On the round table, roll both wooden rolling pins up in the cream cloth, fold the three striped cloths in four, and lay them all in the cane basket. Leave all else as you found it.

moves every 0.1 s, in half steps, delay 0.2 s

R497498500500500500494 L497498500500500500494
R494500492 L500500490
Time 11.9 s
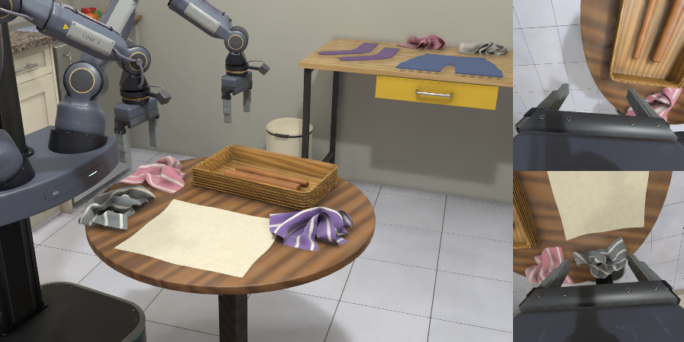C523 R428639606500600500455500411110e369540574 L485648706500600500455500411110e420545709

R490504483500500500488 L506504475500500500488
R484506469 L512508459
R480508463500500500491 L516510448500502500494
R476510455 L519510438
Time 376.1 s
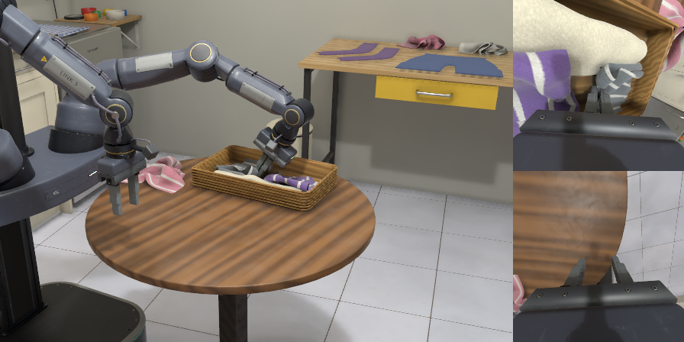C523 R426657567500600500454500411049e368545560 L500676663454585525426447541011e462599684

L505494496
L514488492
L519480488
L520474487
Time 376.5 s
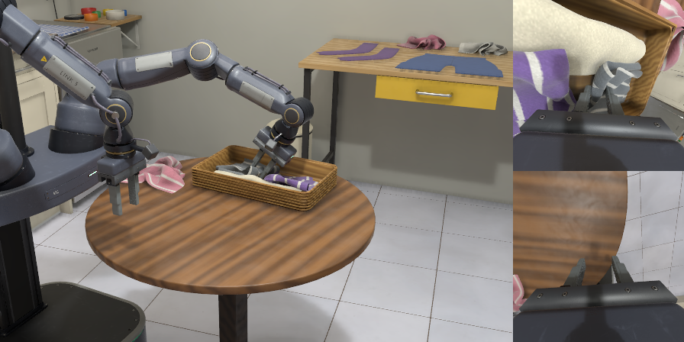C523 R426657567500600500454500411049e368545560 L500675663454585525426447541027e462599684

L523466488
L525460486500500500497
L522468489496500495500
L516478491494500489493
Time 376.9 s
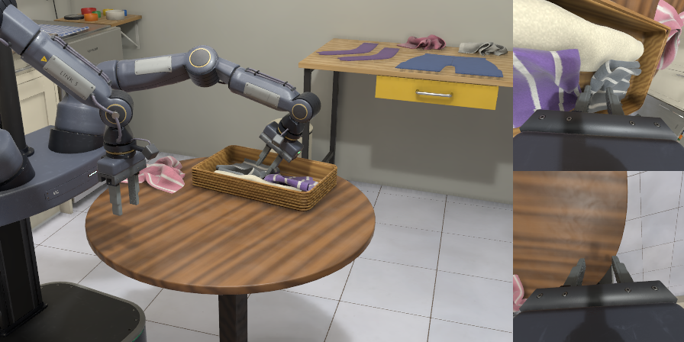C523 R426657567500600500454500411049e368545560 L505671661454585525426447541027e462602677

L518480491492500483500
L524478489490500480490
L528478487487500480500
L529476488487500480497
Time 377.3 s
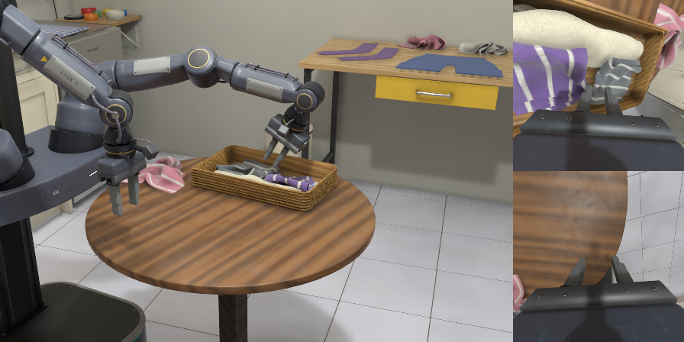C523 R426657567500600500454500411049e368545560 L510665658459589522423454543020e462600675

L528476487489500478500
L526478488490500480496e496480521
L520480490491500484500
L515486494493500488500
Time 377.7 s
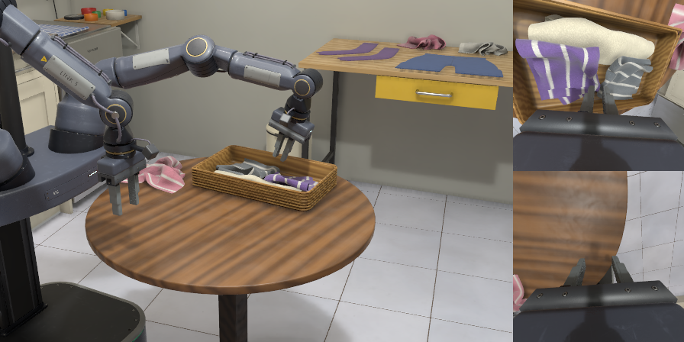C523 R426657567500600500454500411049e368545560 L516661656473595515417469546014e461594679

L506492495
L500496500498500497500
hold
hold
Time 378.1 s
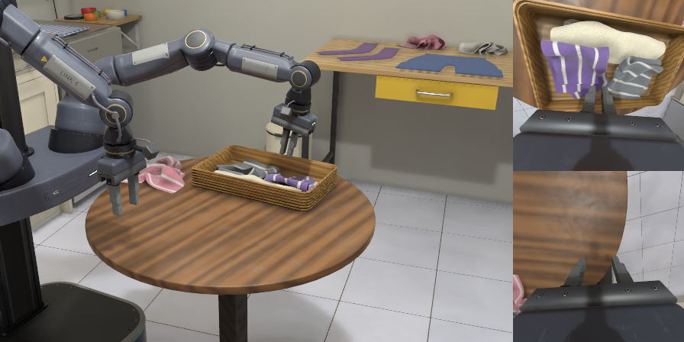C523 R426657567500600500454500411049e368545560 L519658654482598510415479548010e460591682

L506504495498500494503
L517508492494500489500
L524512489490500483500
L529516488487500480497
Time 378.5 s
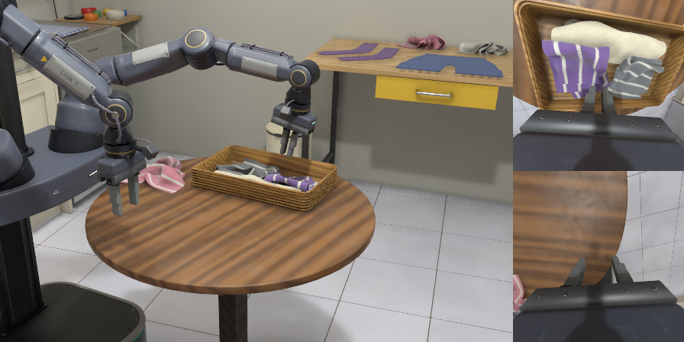C523 R426657567500600500454500411049e368545560 L520658654483598509414481548010e460590683

L533518488486500475500
L538518487486500475493
L538518484486500475500
L535520484486500475495
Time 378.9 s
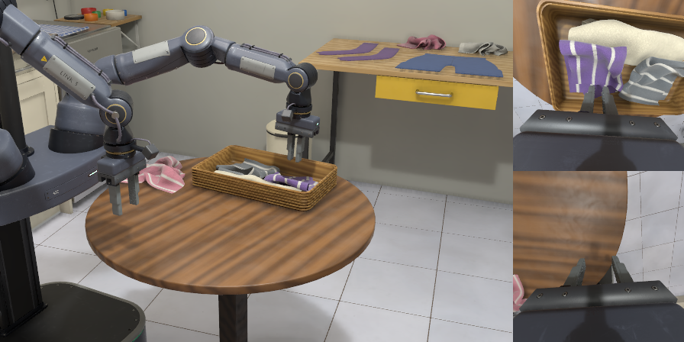C523 R426657567500600500454500411049e368545560 L526662651497600501413496549013e460590687

L530522487489500478500
L527520490490500480500
L523524490491500484500
L518526491492500486500
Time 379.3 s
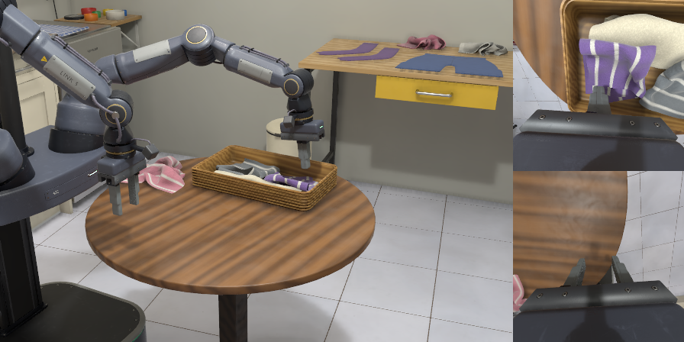C523 R426657567500600500454500411049e368545560 L534666648513599492414515548000e460590691

L516528491494500489500
L514528492494500489500
L511526494
L508524497496500495500
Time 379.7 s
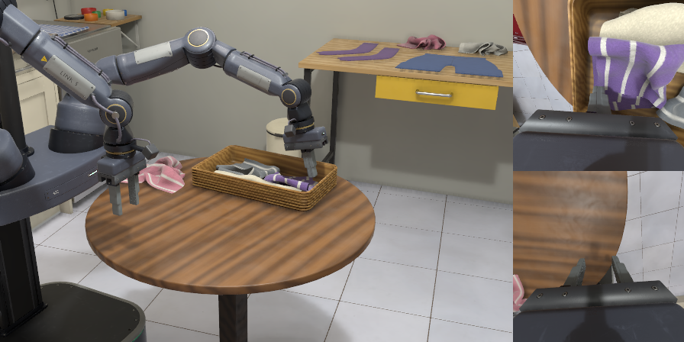C523 R426657567500600500454500411049e368545560 L539672646523596487416526547000e460592692

L505518496
L502512499
L499510498
L497508500
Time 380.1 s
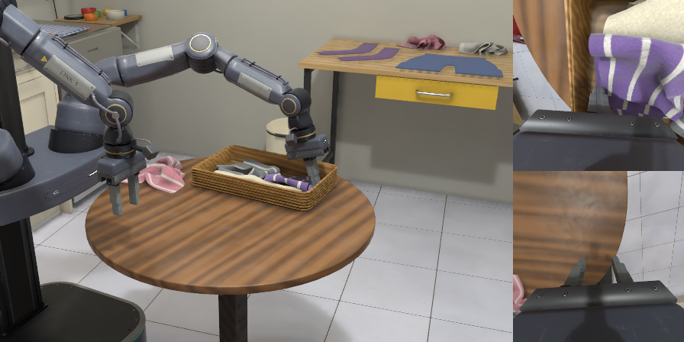C523 R426657567500600500454500411049e368545560 L541677646526595484417531546000e461596692

L497506500
L497504500
hold
hold
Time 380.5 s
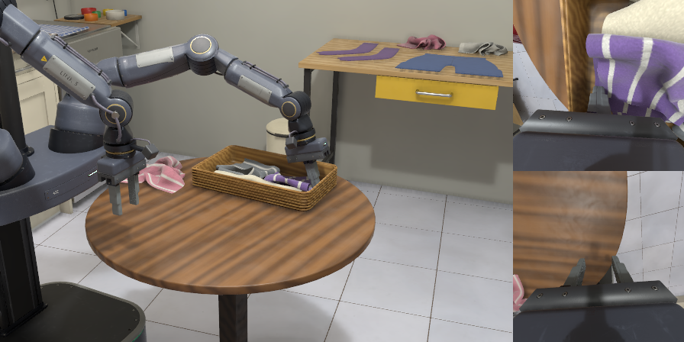C523 R426657567500600500454500411049e368545560 L541679645527595484417531546000e461597692

L498502501
hold
L499502506
L500502510
L501502512
L501502512
L501502512
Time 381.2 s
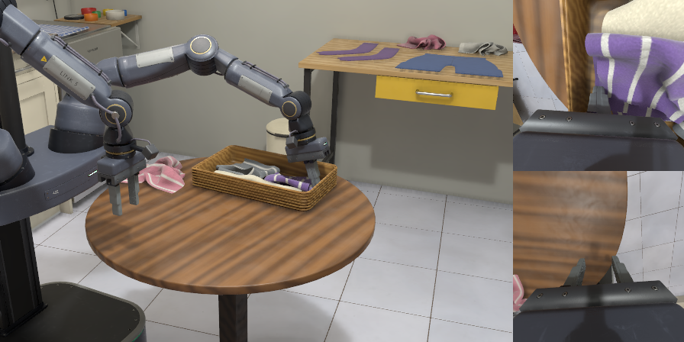C523 R426657567500600500454500411049e368545559 L541679646527595484417531546000e461597692

L501502512
L501502514
L501502514
L501502514
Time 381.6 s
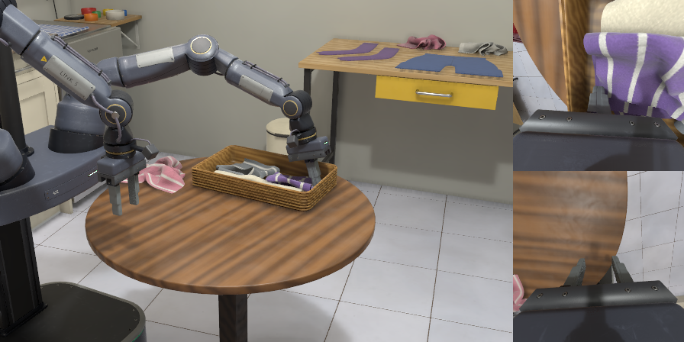C523 R426657567500600500454500411049e368545559 L542679648527595484417531546000e461597693

L501502512
L501502512
L501502512
hold
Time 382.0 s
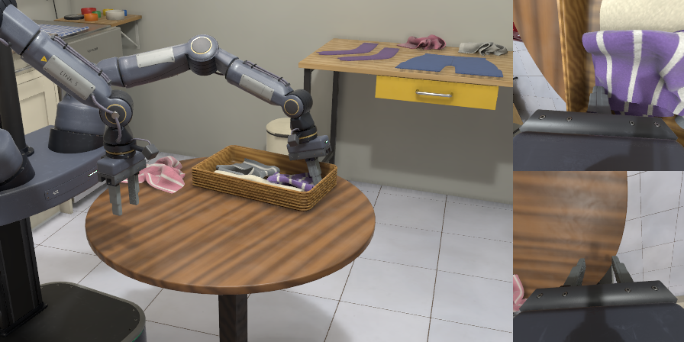C523 R426657567500600500454500411049e368545560 L543679650527595484417531546000e461598694

hold
L497502502
hold
L497500502
L495494504
L494486505
L492476503501500502500
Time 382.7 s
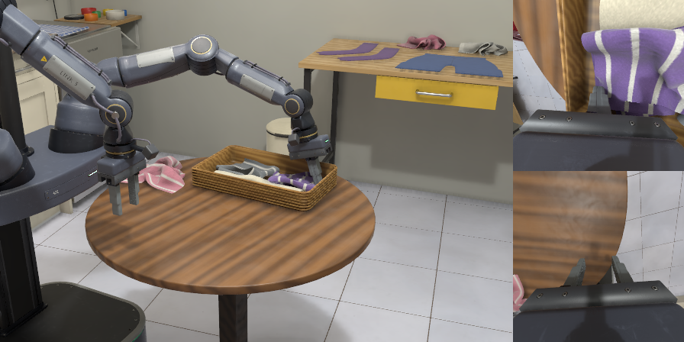C523 R426657567500600500454500411049e368545560 L543679651527595484417531546000e461598695

L491468502502500503500
L487464502504500505500
L484464505504500505500e495484504
L478462507505500506500e494480505
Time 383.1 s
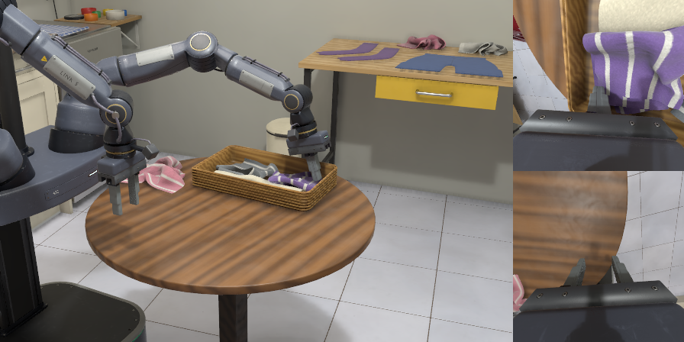C523 R426657567500600500454500411049e368545560 L542675652525596485416529546000e460595695

L474460509504500509500e494478502
L470456507506500511500e493476500
L467462510506500511500
L466468511507500512500
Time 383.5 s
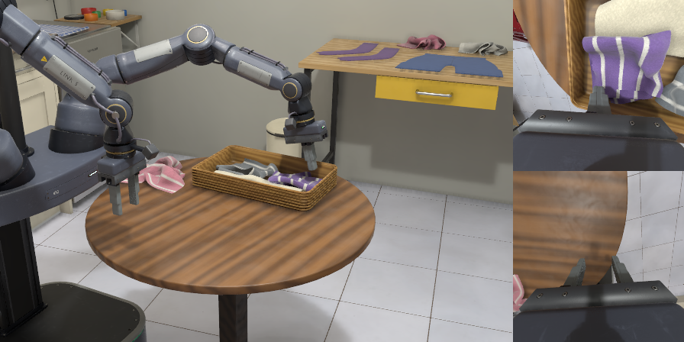C523 R426657567500600500454500411049e368545560 L538668653521597488415524547000e459590696

L462474513507500512500
L458482514506500511500
L450486517506500508500
L443490520507500510500
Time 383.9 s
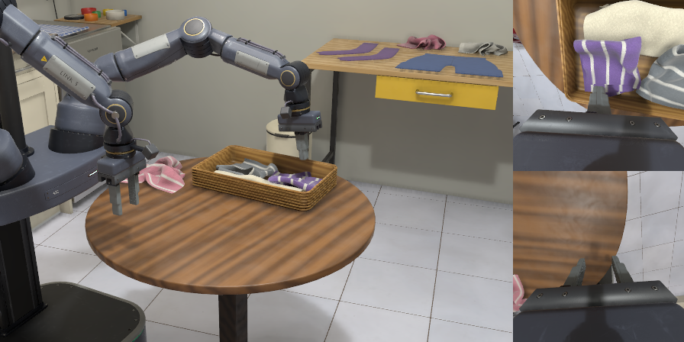C523 R426657567500600500454500411049e368545560 L531661655513599492414515548000e457585697

L436490521506500511500
L437492522506500511500
L440494523504500509500
L449496516503500508500
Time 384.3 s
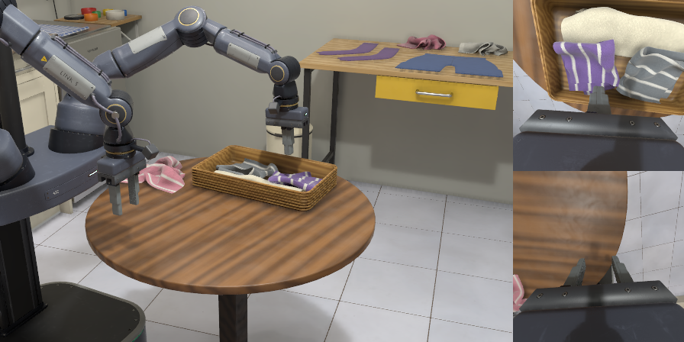C523 R426657567500600500454500411049e368545560 L520659659506600496413507549000e453578702

L460496513502500506500
L478496507
L491496502501500502500
L497498500
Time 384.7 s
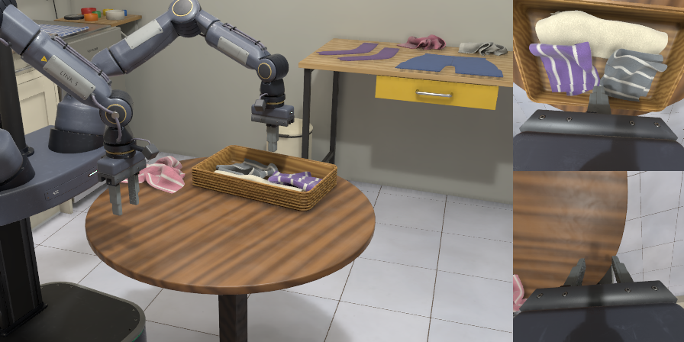C523 R426657567500600500454500411049e368545560 L510658663501600499413501549000e449572706

hold
R498498501500498500500
R500498510500492500500
R501500522500486500500
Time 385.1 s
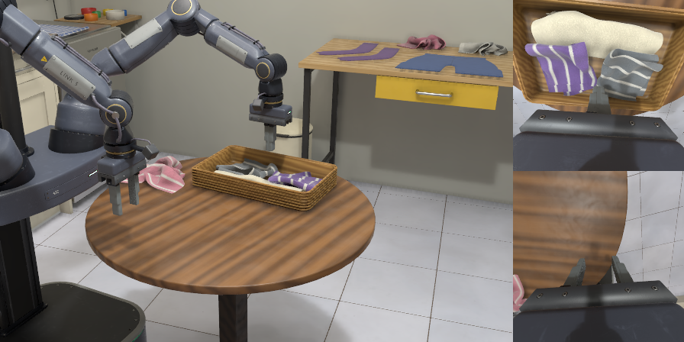C523 R426657567500600500454500411049e368545560 L509658663500600500413500549000e449572706

R504500532500480500500
R506500538500476500503
R507500542500474500500
R506500545500472500500
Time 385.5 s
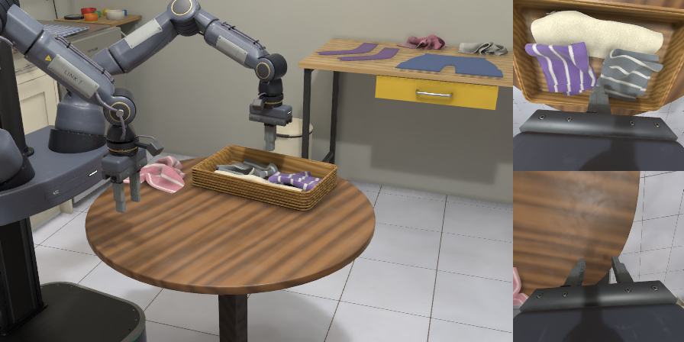C523 R427657572500600500464500407049e369545560 L509658663500600500413500549000e449572706

R506500551500468500500
R506500555500466500500
R508500557500466500500
R509500558502464499500
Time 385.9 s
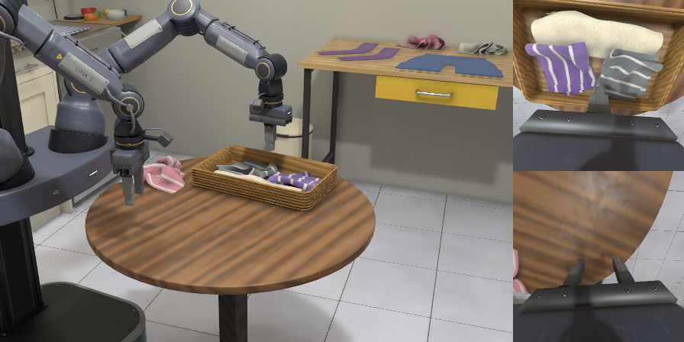C523 R428657582500600500485500401052e372546563 L509658663500600499413500549000e449572706

R509500558500464500500
R509500558499464498503
R509500558500464500500
R506502558502466499500
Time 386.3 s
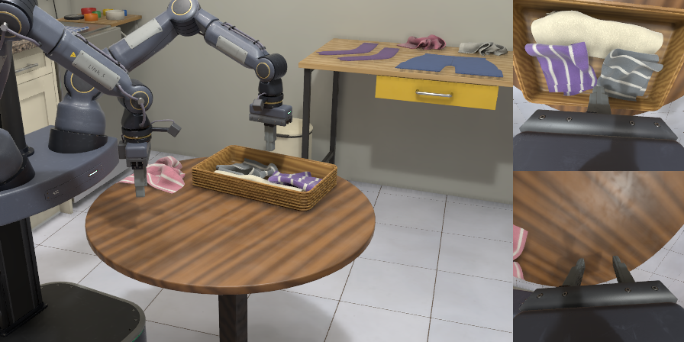C523 R431657594500600500510500401052e377547566 L509658663500600499413500549000e449572706

R505502554502468499500
R505502554500468500500
R505504554500470500500
R504506555500472500500
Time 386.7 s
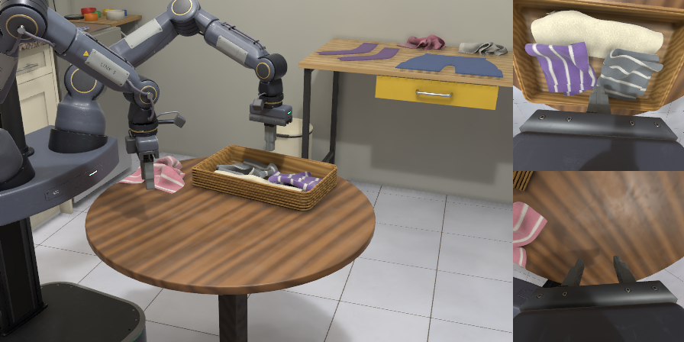C523 R432658606500600500534500406055e382549570 L509658664500600499413500549000e449572706

R502512556500470500500e530520520
R503516560502468499500e534524522
R503522560502470499500e535524526
R503524560500468500500
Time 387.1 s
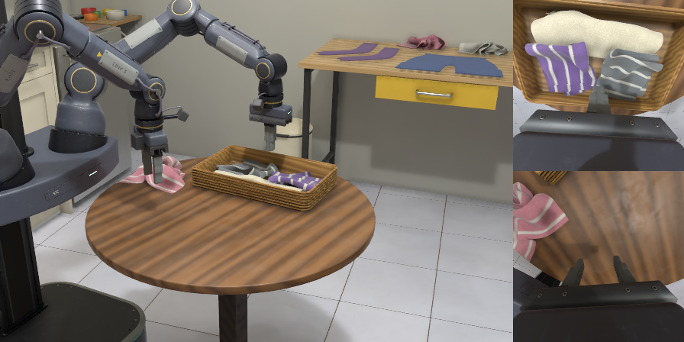C523 R434660618500600500554500416055e388552575 L509658664500600499413500549000e449572706

R501528562500468500500
R502528559500470500500
R500526557502472499500
R501524552500474497503
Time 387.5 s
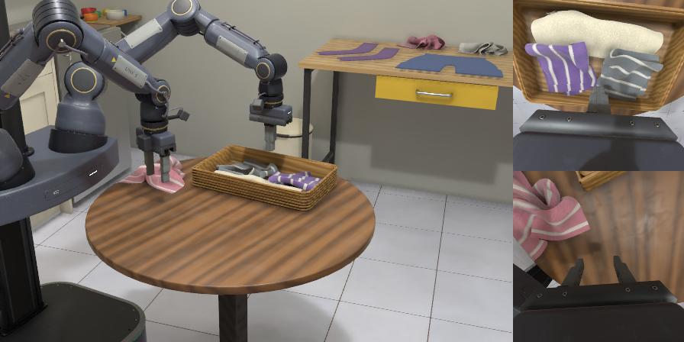C523 R435665630500600500571500430055e395557582 L509658664500600499413500549000e449572706

R499522546499478498500
R500522543500480500500
R500516533500484500500
R500512523502488499500
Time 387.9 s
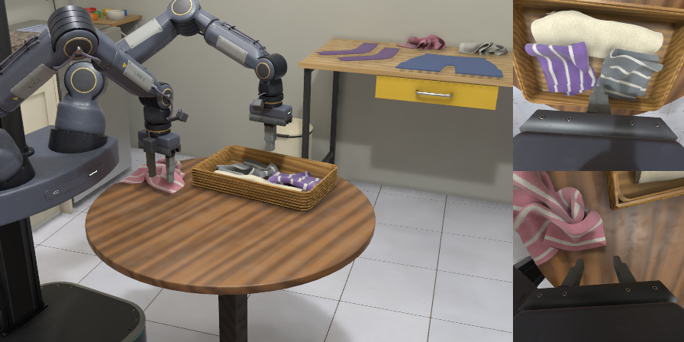C523 R435671641500600499582499443055e400563589 L509658664500600499413500549000e449572706

R500506513
hold
R497498500500498500500
hold
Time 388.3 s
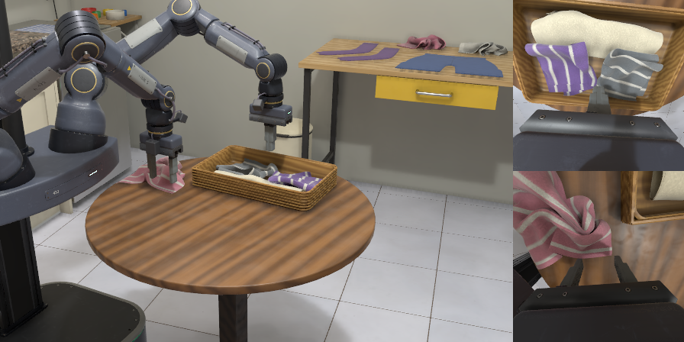C523 R436673645500600500586500449058e403566593 L509658664500600499413500549000e449572706

R497498500500500500500
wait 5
R498498497
hold
hold
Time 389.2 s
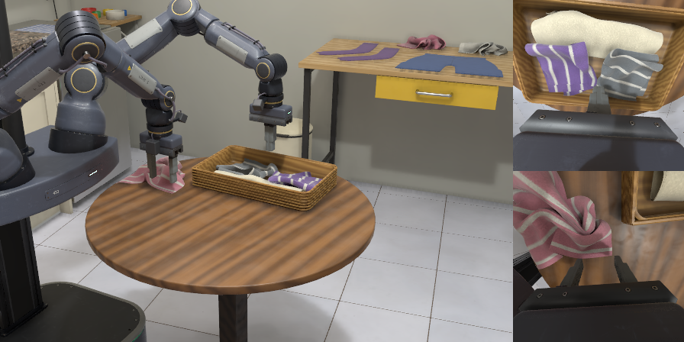C523 R435673645500600500587500450058e403566593 L509658664500600499413500549000e449572706

hold
R498506501
R498514501
R500522503
R500524503
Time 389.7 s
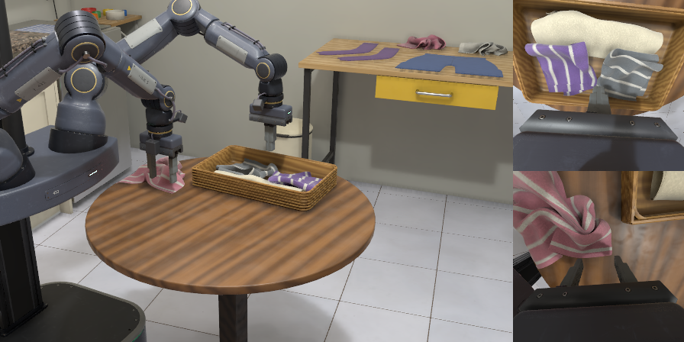C523 R435673645500600500587500450058e403566593 L509658664500600499413500549000e449572706

R500526503
R498526501500502500500
R498520501
R498516501500502500495
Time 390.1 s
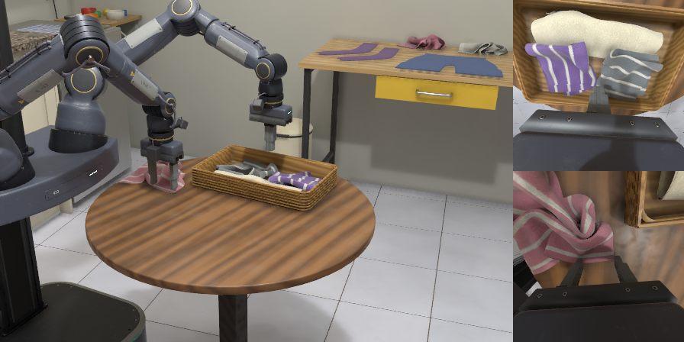C523 R436679646500600500587500450058e405569595 L509658664500600499413500549000e449572706

R497508502
R494506502500500500490
R492506503
R493506500500500500492
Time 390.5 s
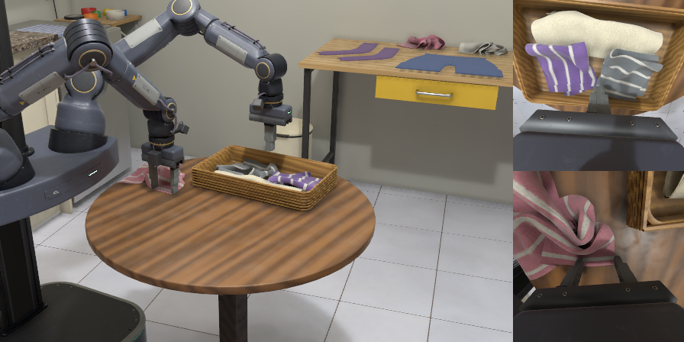C523 R436681646500600500586500449058e406570596 L509658663500600499413500549000e449572706

R491506502
R490506500500500500495
R488506501
R491506502500500500495
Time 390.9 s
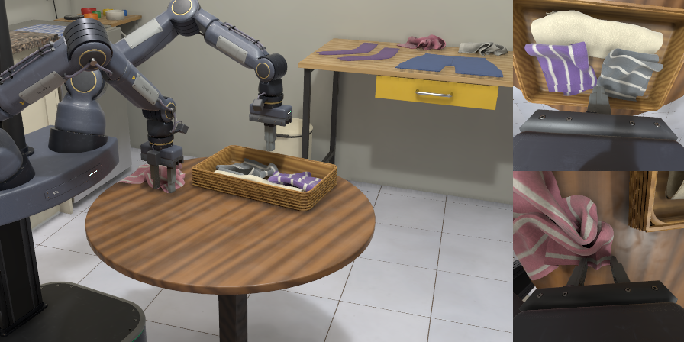C523 R435681647500600500586500449042e406570596 L509658664500600499413500549000e449572706

R491506502
R491506502500500500495
R490506503
R490506503500500500496
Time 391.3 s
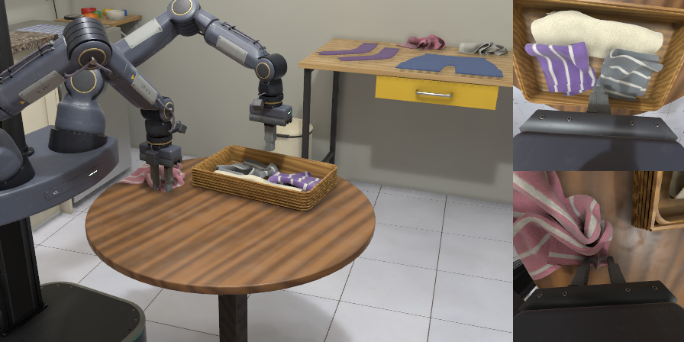C523 R434681647500600500586500449032e405570597 L509658664500600499413500549000e449572706

R490506503
R490506503498500501495
R488506501
R488506501500500500494
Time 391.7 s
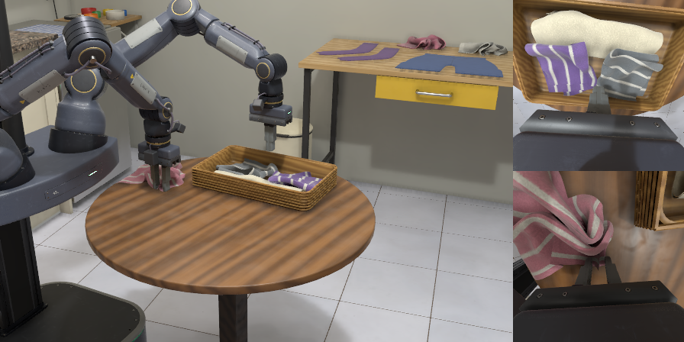C523 R433681648500600501586500449023e405569597 L509658664500600499413500549000e449572706

R488506501
R491506502500500500493
R493506500498498501494
R494506499498500501495
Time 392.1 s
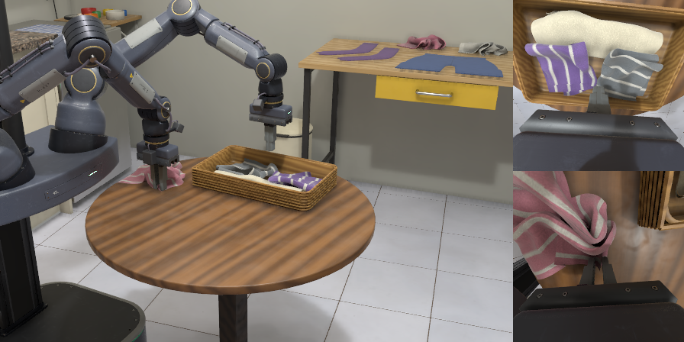C523 R432681649501600500586500449013e405569598 L509658664500600499413500549000e449572706

R494506499500500500500
hold
hold
hold
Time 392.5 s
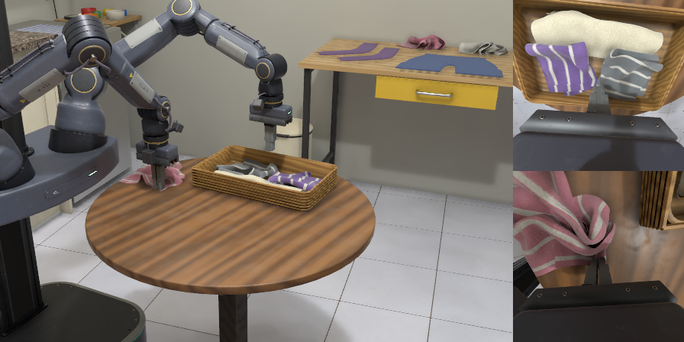C523 R432681649501600500586500449003e405569599 L509658664500600499413500549000e449572706

hold
hold
hold
hold
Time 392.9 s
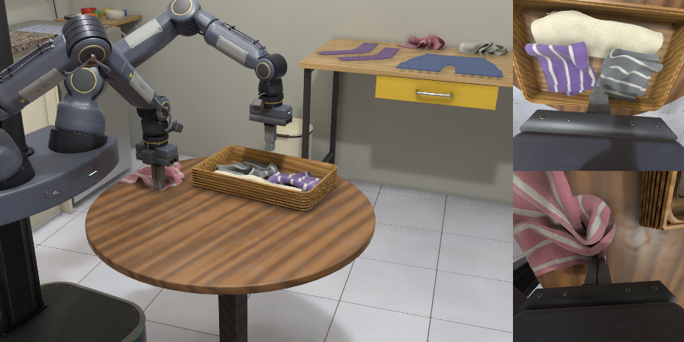C523 R432681649501600500586499449002e404569598 L509658664500600499413500549000e449572706

hold
hold
hold
hold
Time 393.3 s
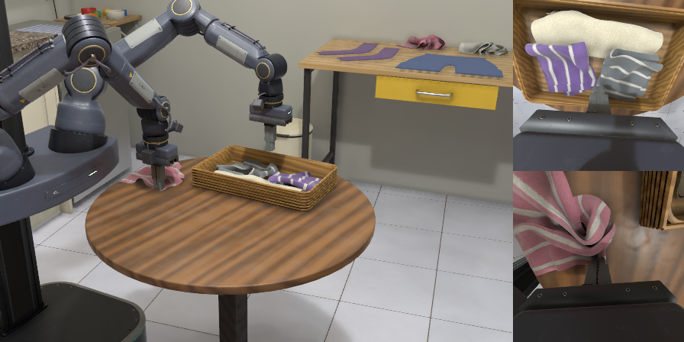C523 R432681649501600500586499449002e404569598 L509658664500600499413500549000e449572706

hold
R497498492
R499492488500502500500
R502482483500504500500
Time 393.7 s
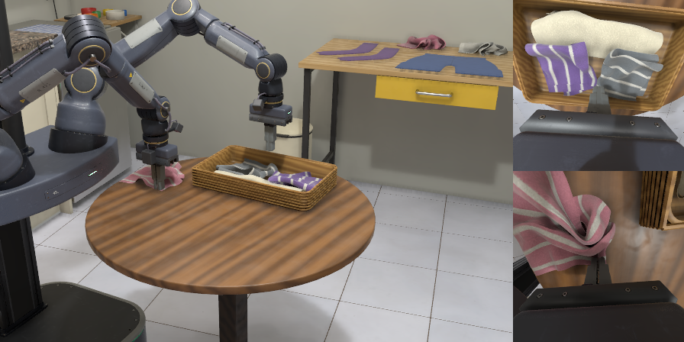C523 R432681649501600500586499449002e404569598 L509658664500600499413500549000e449572706

R503478480500504500500
R505478476500504500500
R506484475500506500500
R507490472500506500500e498500474
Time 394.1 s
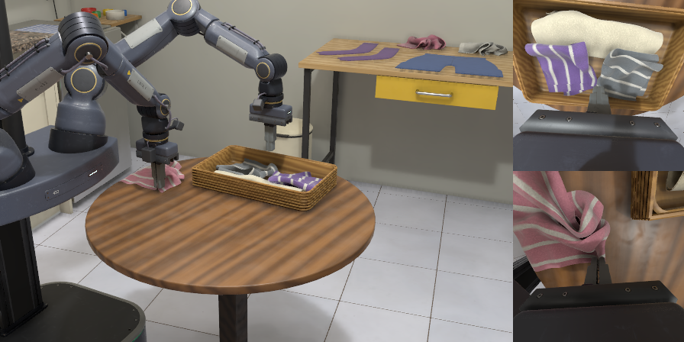C523 R432678645500600500585500447002e403567596 L509658664500600499413500549000e449572706

R507496470500506500500
R508498464500506500500
R508496461500508500500
R508496457500508500500
